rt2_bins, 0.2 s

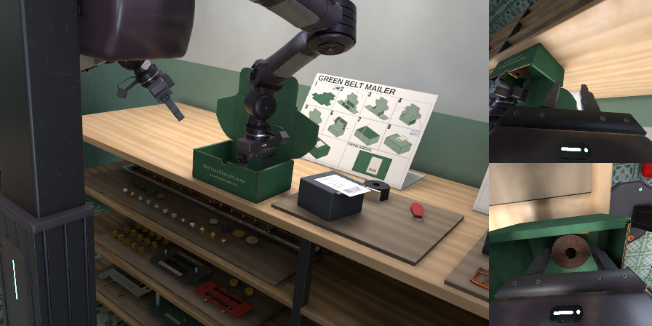R 449 -36 829, 0 -1 -100, -100 2 0, 81. L 413 234 960, 54 -31 -79, 49 87 0, 40. Base. Camera -464 -748 1282, 73 60 -33, 65 -75 8

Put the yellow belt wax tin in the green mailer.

0 128 127 128 128 128 128 68 128 128 128 128 128 128 162 128 128 128
